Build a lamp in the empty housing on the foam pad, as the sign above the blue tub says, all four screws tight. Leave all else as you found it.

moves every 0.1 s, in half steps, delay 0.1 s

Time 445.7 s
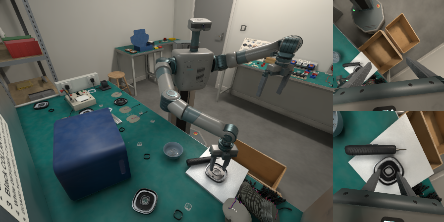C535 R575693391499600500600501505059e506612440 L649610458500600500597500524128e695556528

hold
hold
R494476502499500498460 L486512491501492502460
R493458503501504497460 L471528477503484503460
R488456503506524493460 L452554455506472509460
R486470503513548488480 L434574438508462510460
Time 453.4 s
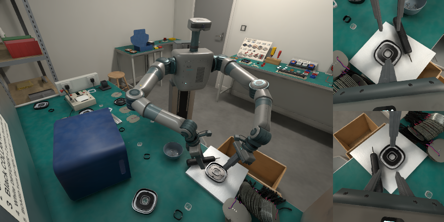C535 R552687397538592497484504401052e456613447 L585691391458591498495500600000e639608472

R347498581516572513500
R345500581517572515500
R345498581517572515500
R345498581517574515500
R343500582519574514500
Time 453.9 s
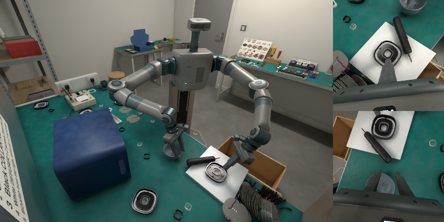C535 R521686412527596491438510422052e430608461 L585691391458591498495500600000e639608472

R344500584517574515500
R344500584517574515500e413488591 Le491508499
R344500584517574515500e421490594
R344500584517574515500e425492599
R345502586517572515500e428494604
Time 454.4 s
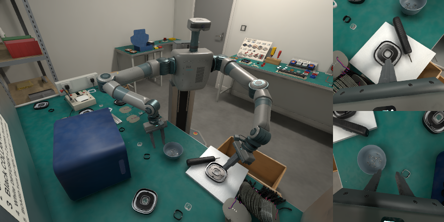C535 R489687429513599491407509465052e410606480 L585691391458591498495500600000e639608472

R350504584517570515500
R376516571514558514500
R408530554513544510500
R444538533507526508500
R472538516
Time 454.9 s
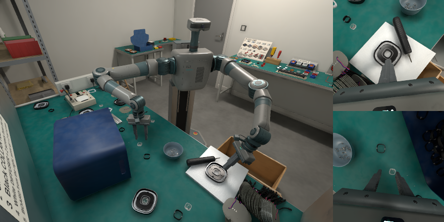C535 R462689444502600498401502510052e397605500 L585691392458591498495500600000e639608472

R491526506501504502500
R500514504
hold
hold
R501498502
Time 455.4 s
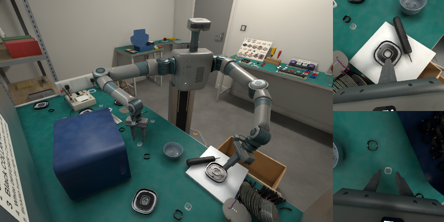C535 R458695446500600500401500516052e397606501 L585691391458591498495500600000e639608472

hold
R501510502
R504530505500502500500
R505546507
R504548505
R501538504
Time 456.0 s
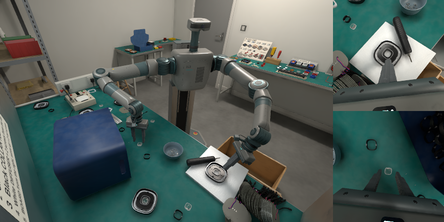C535 R458699446500600500401500516052e397607501 L585691392458591498495500600000e639608472

R501528504498502501500
R501518504
hold
R501504502500500500500
hold
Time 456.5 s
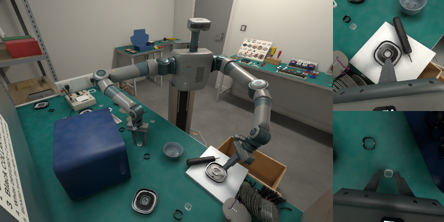C535 R458705447500600500401500517052e398609499 L585691392458591498495500600000e639608472

R501498502
hold
R501496502500500500477
hold
hold
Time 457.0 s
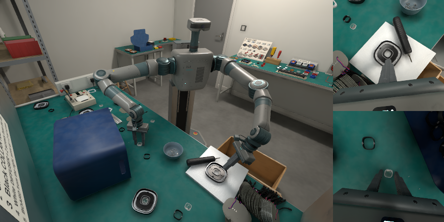C535 R458705447500600500401500517030e398609499 L585691391458591498495500600000e639608472

hold
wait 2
R501480502 L499478507499500503540
R503458503 L495460519499500509540
R508426503 L482450552501504525540
R520402507499500496500 L469450590503508544513e610506542
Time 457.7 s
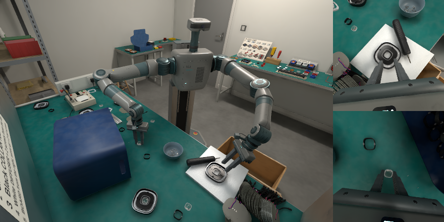C535 R458702446500600500401500517030e398608500 L584688393456590498495500600050e641607472

R558400509496500478500 L457448623505512561500
R602414513493500455500 L451444640505514571500
R639436518489500435500 L446440651504514576500
R663450521487500425500 L447440653505514578500e607624589
R675456523485500420500 L450438654505516578500e585640593
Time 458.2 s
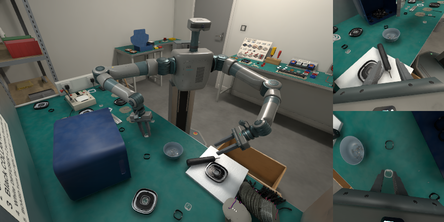C535 R475685448524597496404524516030e395605505 L575678417423564505504497600052e666613484

R679456523486500417500 L451438653506516579500
R680454525485502415500 L455438652505516578500e539660598
R676452524486502417500 L458440644506514575500e521656595
R653456523487502425500 L466450615504512559500e503630577
R630460519489502435500 L474464581502508542500e491598553
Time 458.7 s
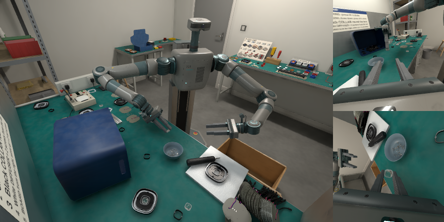C535 R510676453572569487432573512030e394607508 L565667447403518515515498599052e680641503

R613466517490502444500e521528455 L477476555501506530500e483574537
R594472514492502454500e522532457 L480486536502504521500e482554525
R574478511492502464500e520538464 L484490524e484536513
R557484507493502473500e516546476 L488494513e489520504
R551484508495502476500e514554486 L490498508e491512499
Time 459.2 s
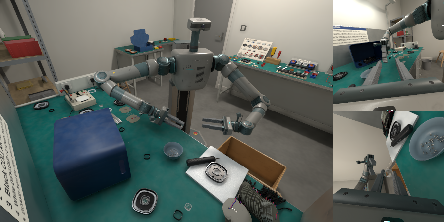C535 R531670455590539483461592507030e398612501 L561663456402500519519500598052e679656511

R547484509496500478500e514564492 L491498506e491508499
R546484507496500478500e514572499 L491498504e490508497
R544484508496500478500e516578502 L491498504e493508499
R547484509495500476500e519588505 Le493508499
R556480510495500472500e528608510 L495498504
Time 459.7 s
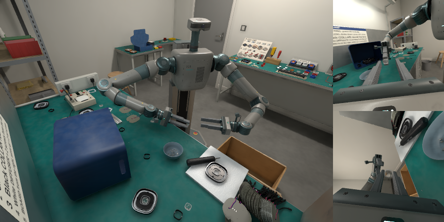C535 R540668457595524482476597504030e400624499 L559663457402500519519500598052e677658512

R563478511494502468500e537626517
R560478510494502468500e541628522
R551480510495502472500e541612522
R537484507496502480500
hold
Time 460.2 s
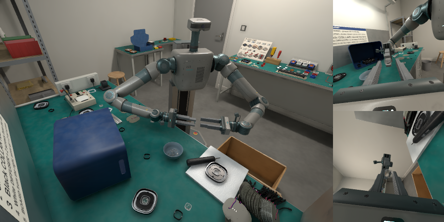C535 R551664458598504482496600501030e407647502 L558662457402500519519500598052e677659512

hold
hold
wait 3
L501500502
hold
hold
